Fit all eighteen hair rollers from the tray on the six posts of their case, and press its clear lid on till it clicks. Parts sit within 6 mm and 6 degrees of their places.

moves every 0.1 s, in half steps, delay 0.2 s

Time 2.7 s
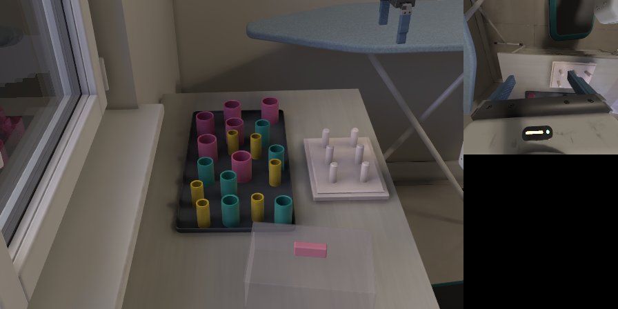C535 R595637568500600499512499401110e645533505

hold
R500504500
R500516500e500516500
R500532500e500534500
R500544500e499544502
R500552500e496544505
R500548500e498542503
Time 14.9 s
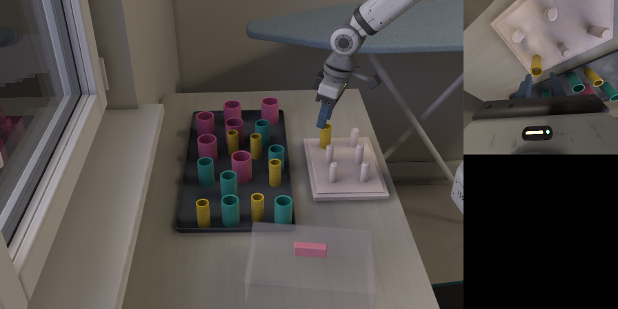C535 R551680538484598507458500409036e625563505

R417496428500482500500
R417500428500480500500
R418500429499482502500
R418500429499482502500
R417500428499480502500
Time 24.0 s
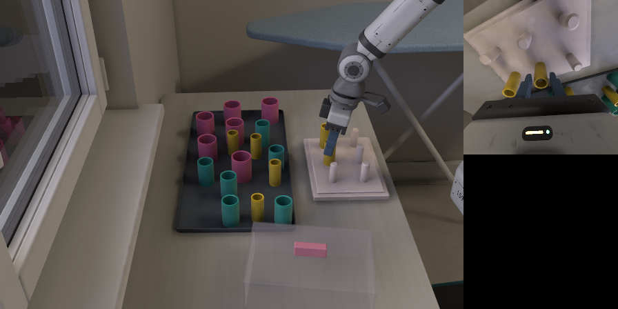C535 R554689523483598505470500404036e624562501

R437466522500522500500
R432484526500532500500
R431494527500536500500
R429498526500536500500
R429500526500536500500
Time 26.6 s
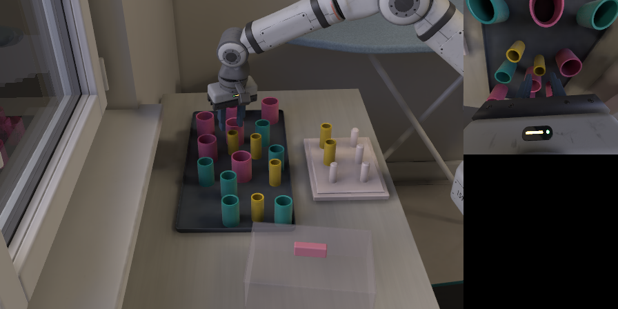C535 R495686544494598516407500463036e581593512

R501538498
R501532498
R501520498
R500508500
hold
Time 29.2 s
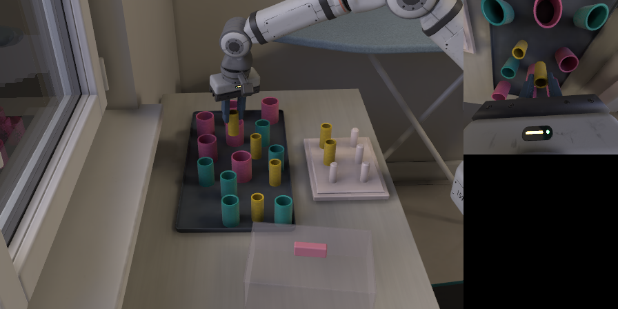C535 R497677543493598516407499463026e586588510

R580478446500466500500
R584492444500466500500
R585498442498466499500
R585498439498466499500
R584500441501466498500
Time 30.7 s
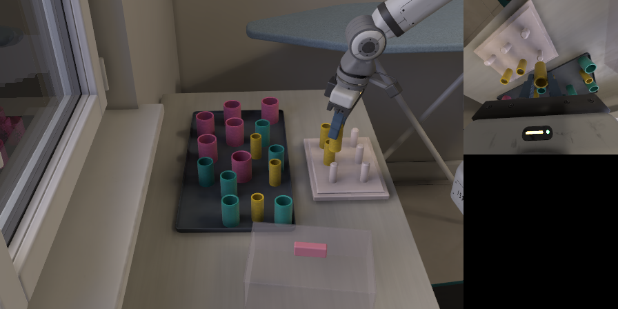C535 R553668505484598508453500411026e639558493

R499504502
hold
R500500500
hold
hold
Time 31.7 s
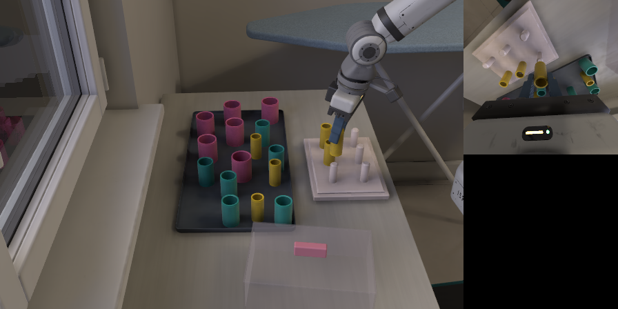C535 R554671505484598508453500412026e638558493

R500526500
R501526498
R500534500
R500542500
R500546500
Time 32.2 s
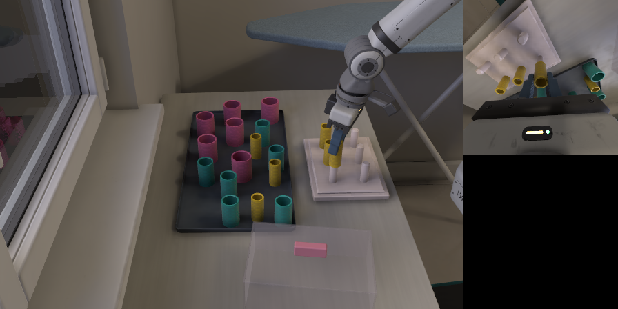C535 R554679505484598508453500412026e633559493

R500544500
R500532500
R500518500500500500510
R500506500
R500502500
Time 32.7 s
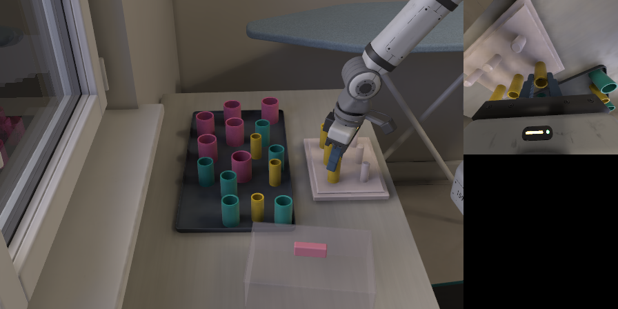C535 R554690505484598508453500412026e624562494

hold
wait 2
R500474500
R498448503
R482438516500498500500
R459446534
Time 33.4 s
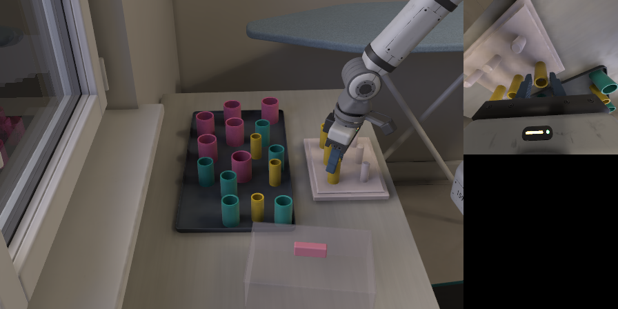C535 R554688505484598508453500412036e625562494

R438466548500494500500
R429484556500490500500
R424496562501490498500
R422500561500490500500
R422500561500490500500
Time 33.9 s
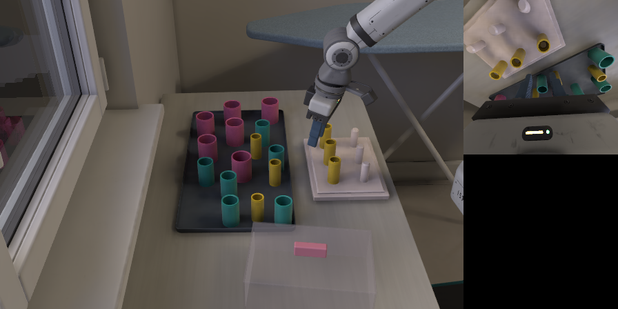C535 R541677514484598507457500410036e623562497

R424502562502490501500
R425508561502490501500
R429514556502490501500
R442522546
R457530532
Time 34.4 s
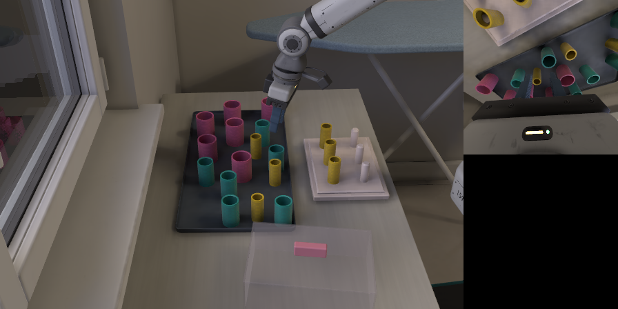C535 R520677531484599506466500406036e606571506

R478528518
R491522508
R499514502
R500508500
R500504500
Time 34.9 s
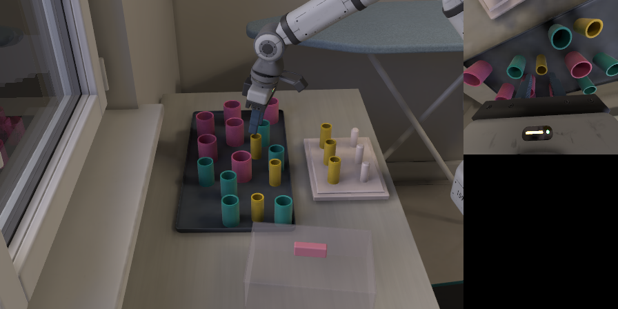C535 R510684539484599506469500405036e596579511

hold
hold
R501500498
hold
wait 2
R501508498
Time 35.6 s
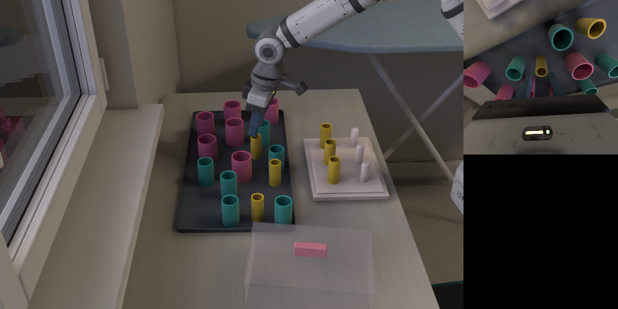C535 R510685539483598506469500405036e595579511

R500520497
R500532497
R501538498
R501532498
R500520500
R500508500
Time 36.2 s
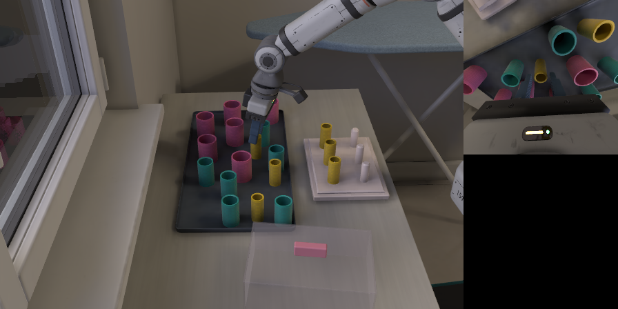C535 R510693538484598506469500405036e592582512

hold
hold
R500500500500500500487
hold
hold
hold
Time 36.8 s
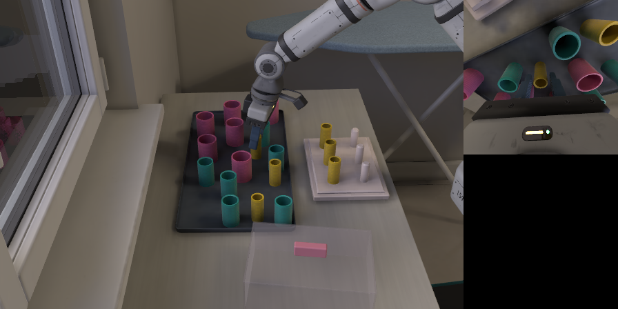C535 R510695538484598506469500405035e592583512

hold
hold
R500500500500500500495
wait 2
R500484500
R502464501
R503434500
R506412499
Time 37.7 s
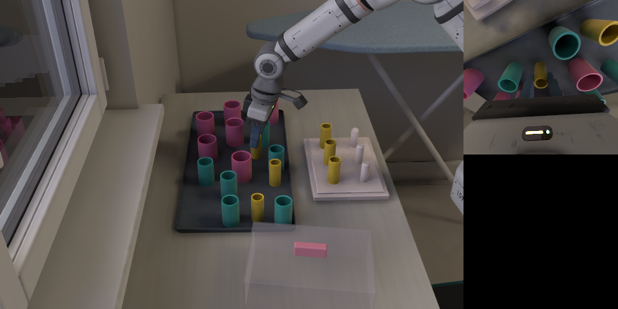C535 R510692538484598506469500405026e593581511

R523404500
R546410503
R573432504498506499500
R592458503498512499500
R603482504500512500500
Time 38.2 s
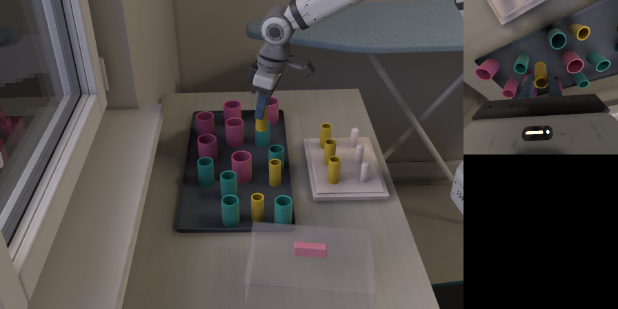C535 R515672539483598506469500405026e604573509

R606494504500512500500
R606498504500514497500
R606500504500514497500
R608500505500512500500
R606500504500512500500
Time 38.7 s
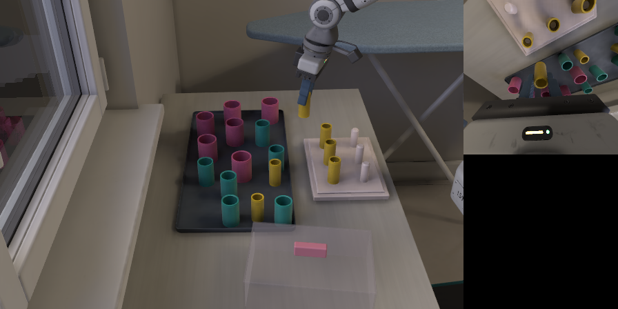C535 R545666540484598507457500410026e630561503

R593504504501510498500
R574506502501506498500
R549508502500504497500
R527510501
R512510501
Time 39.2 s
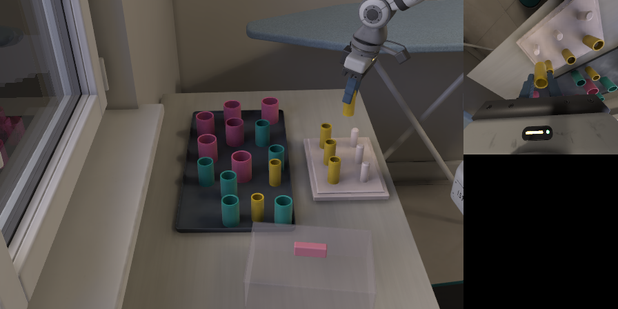C535 R569667541484598509449500414026e645558497

R502506501
R500504500
hold
R500502500
hold
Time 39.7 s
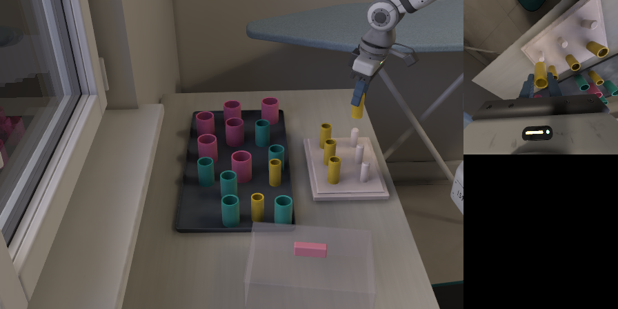C535 R572669541486599509448500414026e646557497

hold
hold
R500512497
R500524497
R498530499
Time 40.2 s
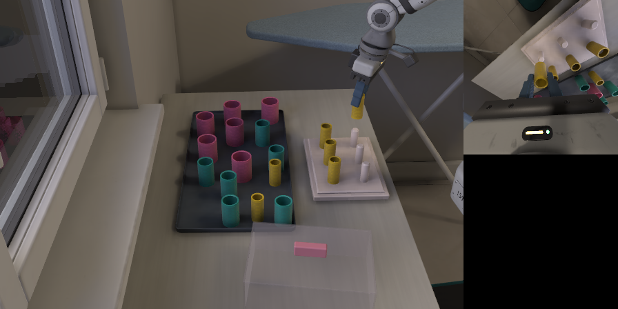C535 R572669541485599509448500414026e645558497

R498530499
R500528497
R501526498
R500532500
R499542502
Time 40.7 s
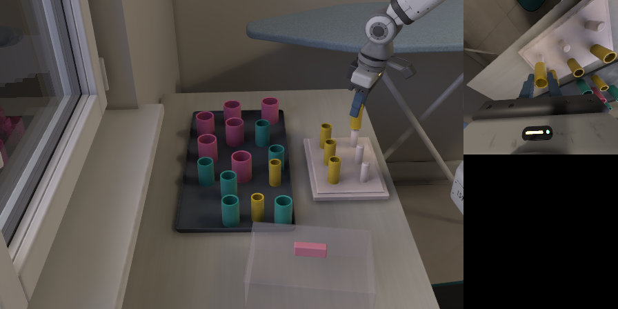C535 R572677540486599509449500414026e641558500

R500548500
R501544498
R500532500
R499520502500500500510
hold
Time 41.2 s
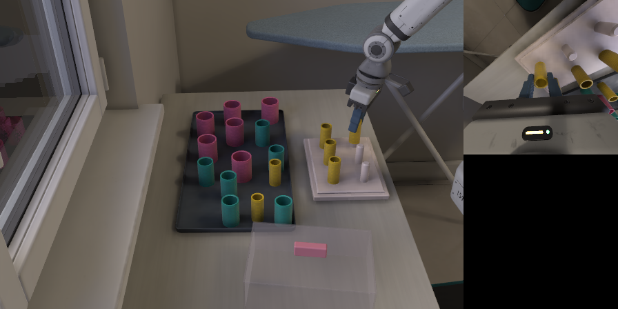C535 R572688540486599509448500414026e634560504

R500502500
hold
hold
hold
R500472500
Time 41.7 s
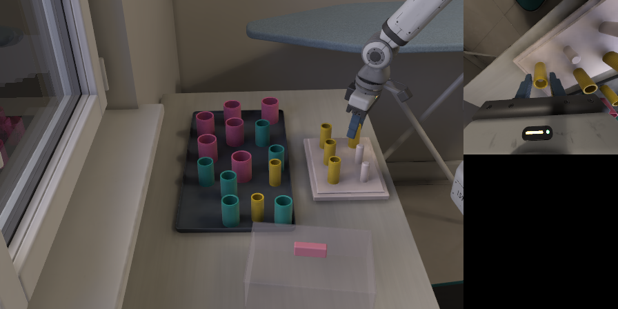C535 R572690540486599509448500414036e631561505

R498446496
R480438477502496501500
R455448457500492500500
R435468440500484500500
R426484429499478502500
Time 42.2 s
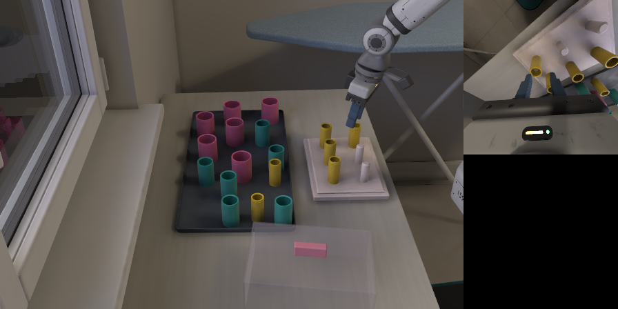C535 R567679536485598509451500413036e638559500

R421496423499476502500
R419500422498474499500
R421500423498474499500
R421500423499474502500
R422502421499474502500
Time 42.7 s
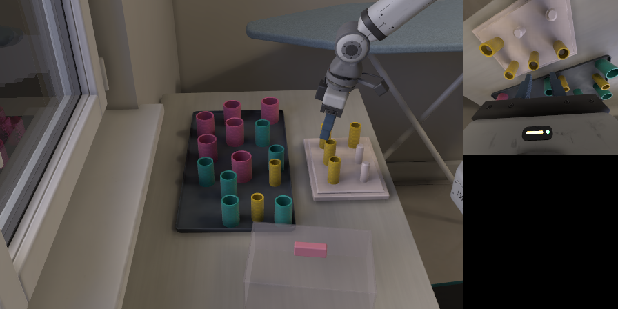C535 R548677517484599506469501405036e630560498

R422502421499474502500
R421500423499476502500
R421500423499476502500
R422506424500474500500
R425512427500476500500
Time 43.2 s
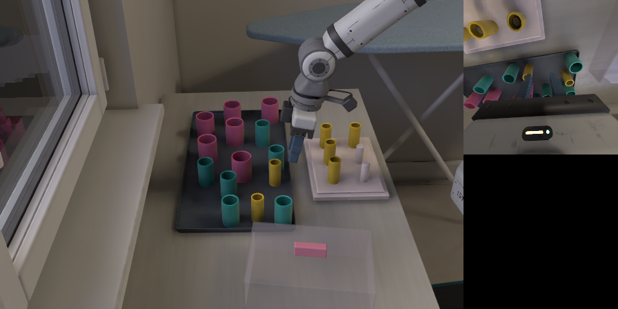C535 R527677496483598502492500400036e615565493

R435522437499484502500
R450530451499490502500
R471530472
R487524490
R498514499
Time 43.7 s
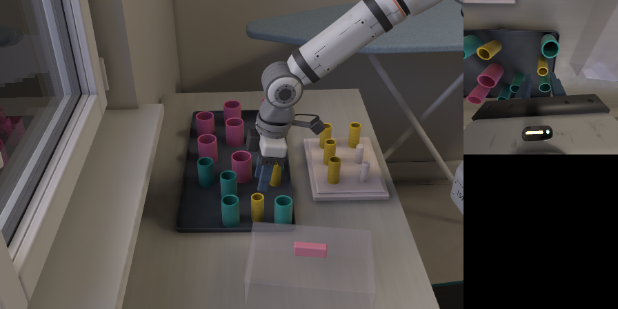C535 R510682479483599499509500400036e599574487

R500508500
R500504500
R500502500
hold
hold
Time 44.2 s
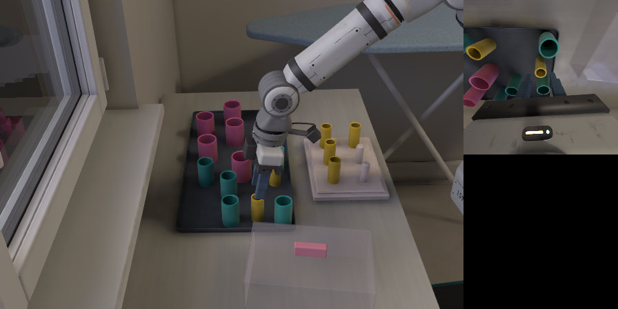C535 R509685479483598499509500400036e596576486

hold
R500508500
R497520500
R497532500
R497538500
R500532500
R500522500
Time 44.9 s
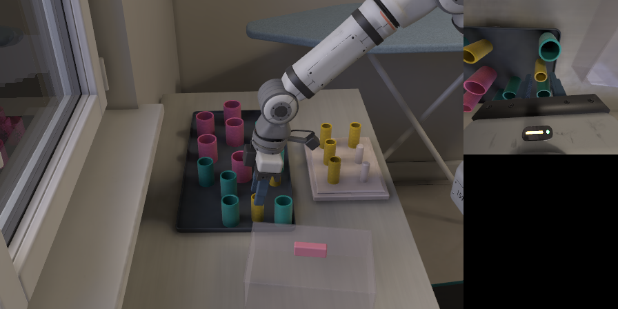C535 R509691479483599499509500400036e594578486

hold
hold
R500498500500500500487
hold
hold
hold
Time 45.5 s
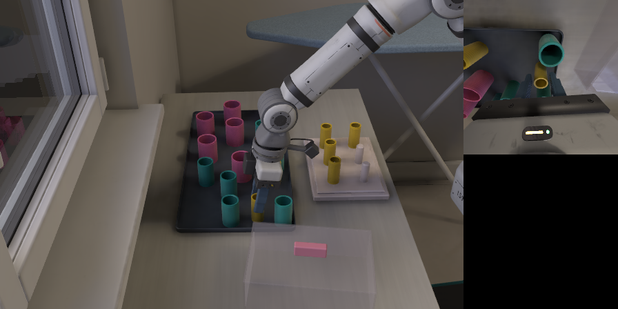C535 R509694479483598499509500400036e592580486

hold
hold
R500500500500500500495
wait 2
R502484501
R502462501
R503432500
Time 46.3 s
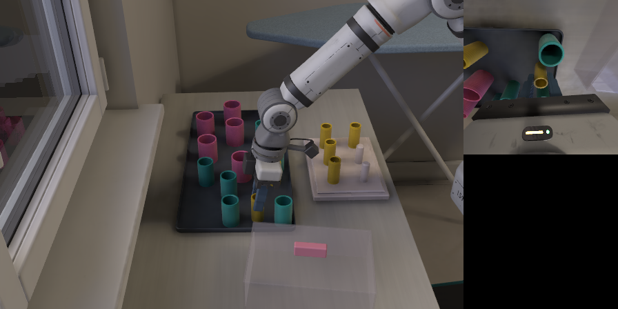C535 R508693479483599499509500400026e592579486

R506410502
R522402514500502500500
R541412529500504500500
R564436545500510500500
R579462554500518500500
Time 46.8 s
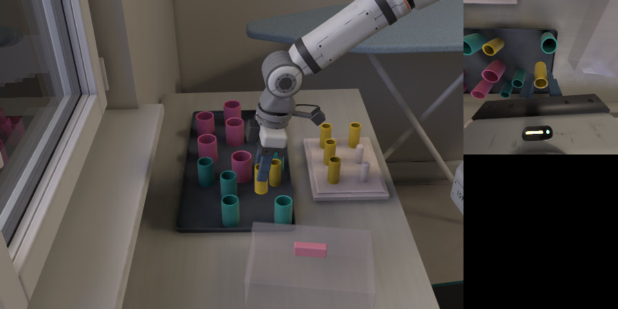C535 R512673481482598499508500400026e602573487

R589482559500520497500
R589494562500520497500
R591500563501520498500
R592502564500522500500
R591500563500522500500
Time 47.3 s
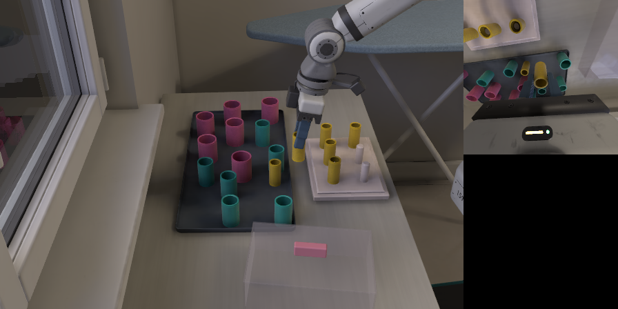C535 R537666498483598501490500401026e627561493

R591500563501520498500
R591500563501520498500
R589500562501520498500
R579502554501516498500
R565506543501512498500
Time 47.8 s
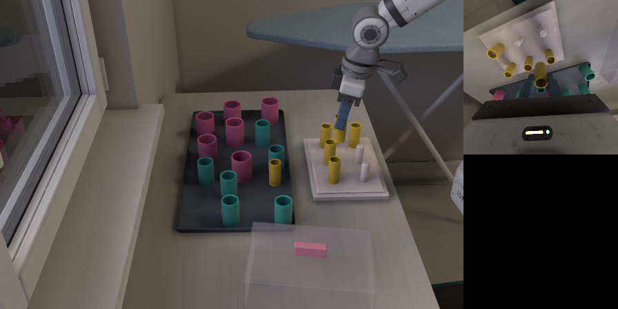C535 R559666514483598504472499404026e643558494

R542508530
R522510517
R509510507
R503508502
R500504500
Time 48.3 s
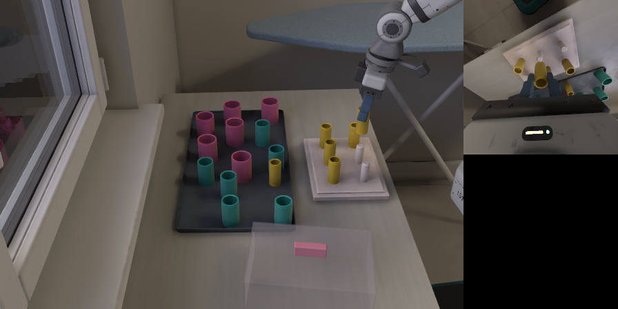C535 R572668522484599506465500406026e652557492

hold
hold
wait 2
R500514500
R499526502
R499530502
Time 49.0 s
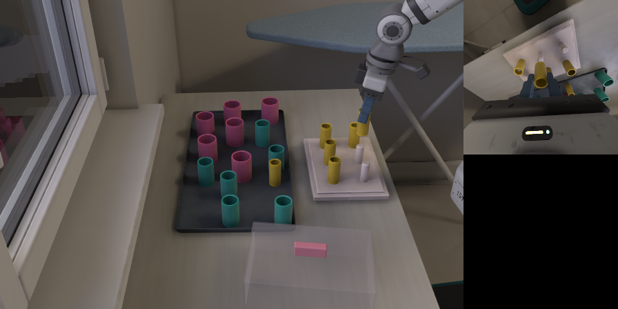C535 R572669522484599506465500406026e652557493

R500530500
R501528498
R500526500
R500534500
R500544500
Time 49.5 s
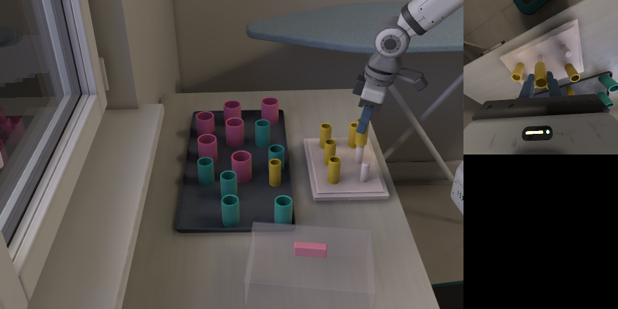C535 R572677522484599506465500406026e646557495

R500546500
R500544500
R500532500
R500520500500500500510
hold
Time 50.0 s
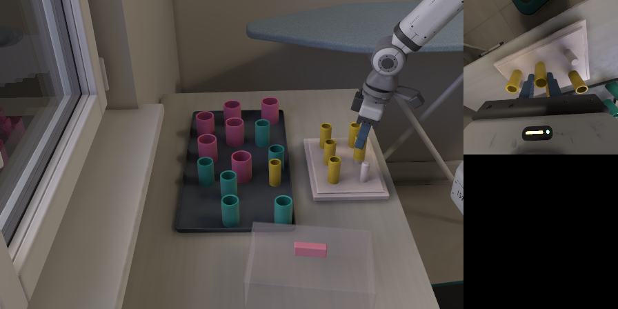C535 R572688522484599506465500406026e637559498

hold
hold
R500500500
hold
hold
R500472500
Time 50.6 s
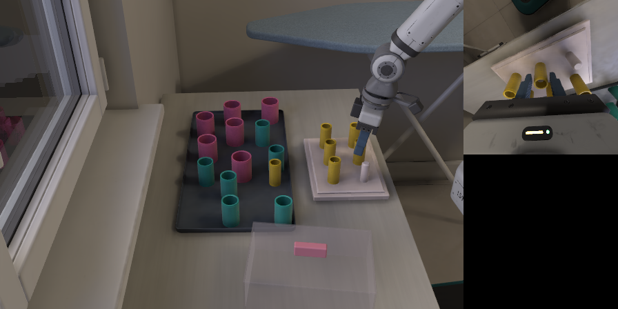C535 R572691522484599506465500406036e635559499

R496446499
R471438492500498500500
R440446486500496500500
R411466481500490500500
R396486477500486500500
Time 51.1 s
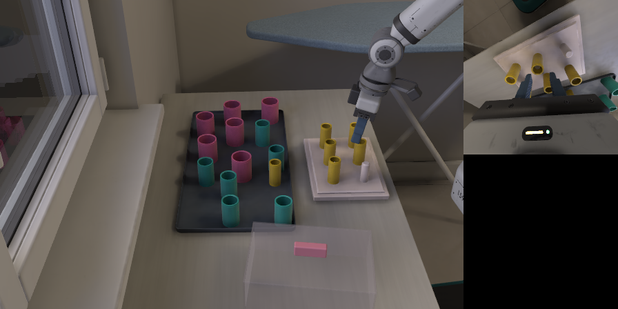C535 R567680521484599506466500406036e641558496

R390498475500484500500
R390500475500484500500
R393504475499484502500
R396510477499484502500
R409520480499490502500
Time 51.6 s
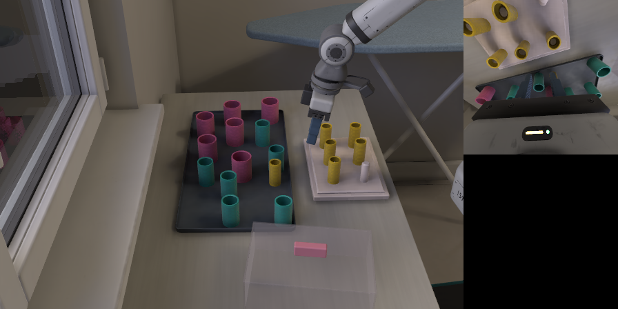C535 R539677515484599504479500402036e623562498

R428530485499494502500
R459532491
R482526496
R496514499
R500508500
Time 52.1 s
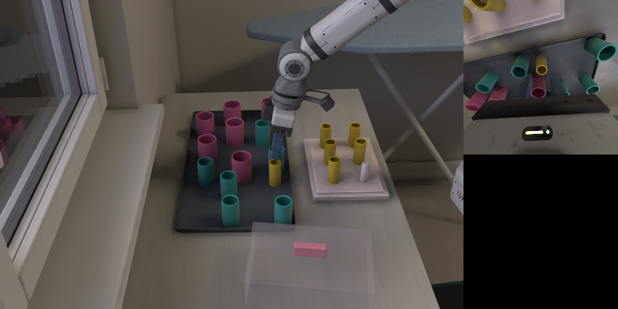C535 R520684511483599502486500401036e604571499

R502506501
hold
hold
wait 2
R501510498
R501520498
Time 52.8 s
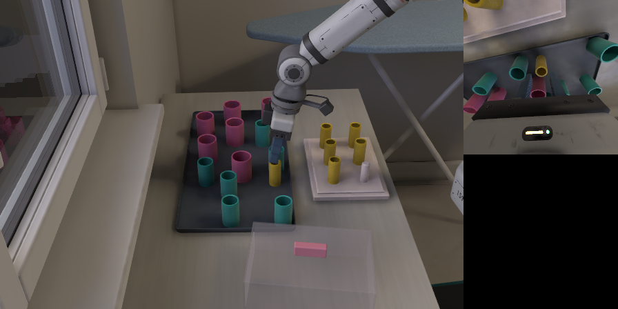C535 R520686511483599502486499401036e603572499

R501532498
R501536498
R501530498
R500520500
R500508500
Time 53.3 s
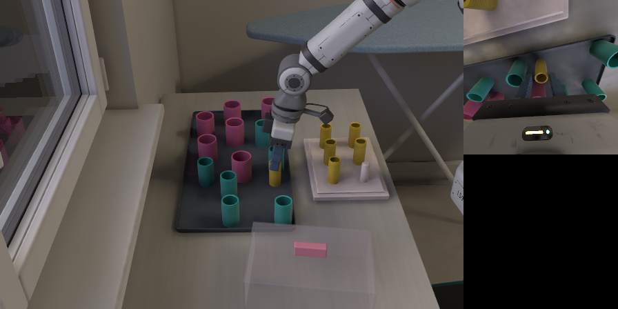C535 R520692510483599502486499401036e600574499

R500502500
hold
R500500500500500500487
hold
hold
hold
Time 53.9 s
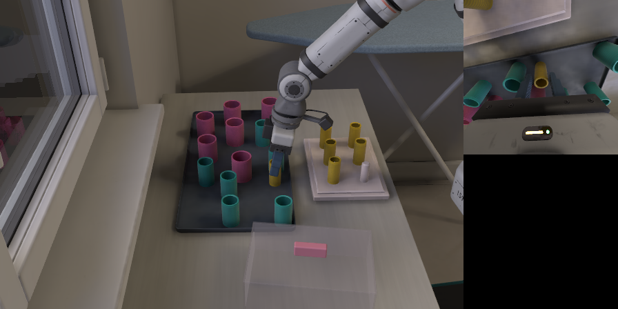C535 R520695510483599502486499401036e599575499

hold
R500498500500500500495
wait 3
R500484500
R500464500
R503434500
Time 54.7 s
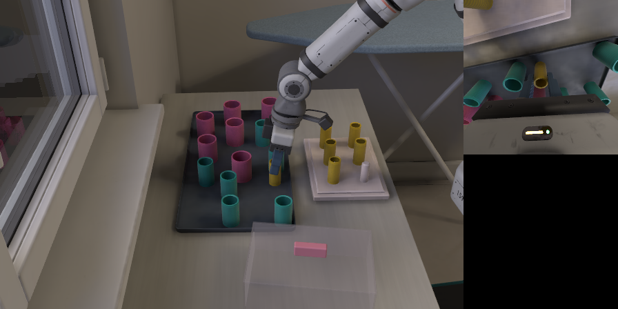C535 R520694510483599502486499401026e599575499

R508410499
R527402498
R548412494
R576436491
R595462488501502498500
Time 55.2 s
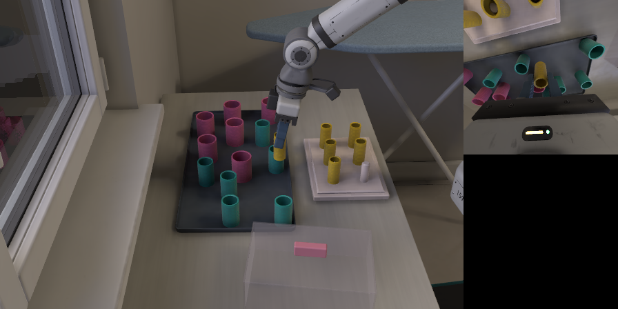C535 R524673510483598502486499401026e610568498

R604482487
R607494487
R607500487
R604502487500502500500
R593504488
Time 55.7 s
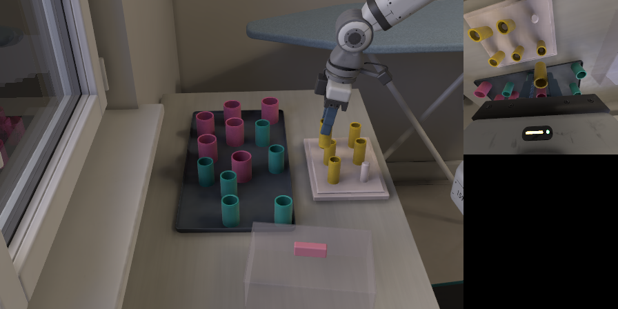C535 R551666507483598503485500401026e636559494

R577506492
R552508495
R528510496
R511510499
R503508500
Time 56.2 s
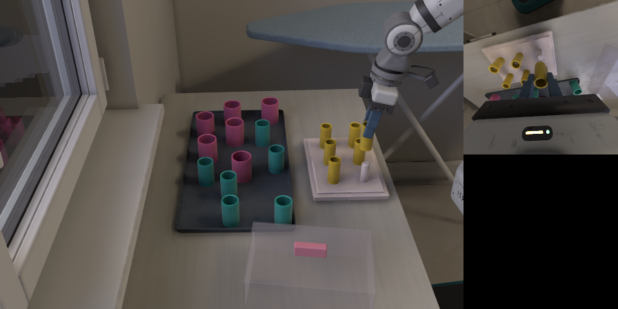C535 R571668504482598503484500401026e656557491

hold
R500502500
hold
hold
hold
R499512502
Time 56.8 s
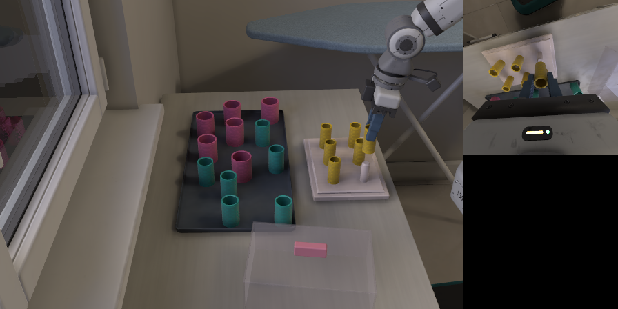C535 R572669504483598503484500401026e656557491

R499526502
R497532500
R498530499
R500526500
R502526501
